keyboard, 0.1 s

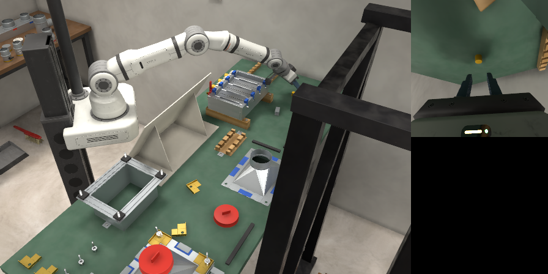R 420 983 1570, 57 77 30, -46 0 89, 34. Base. Camera 1051, -1 64 77, 100 1 0

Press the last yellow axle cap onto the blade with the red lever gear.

> d1 f4
